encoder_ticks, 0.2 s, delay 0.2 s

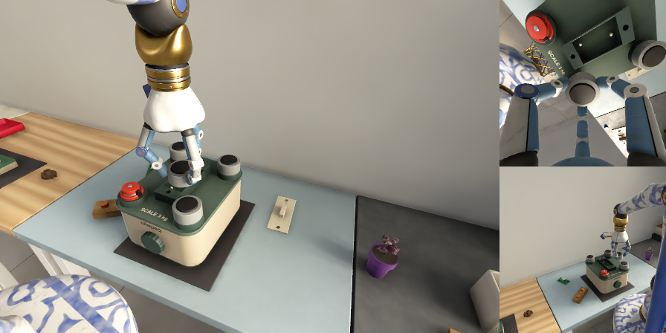R joints -58 -1 -55 119 -1 62 54, 397 14 228, 0 -1 -100, 64 -77 1, 46, tips 0 -31 145, 27 15 146, -26 15 146. Torso joints 541. Base. Camera 133 -267 495, 72 39 -57, 51 -86 5
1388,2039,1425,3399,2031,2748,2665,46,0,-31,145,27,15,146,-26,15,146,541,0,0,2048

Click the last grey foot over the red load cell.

1323,2006,1545,3425,2012,2752,2874,31,0,-10,137,-2,-1,130,2,-1,130,541,0,0,2048
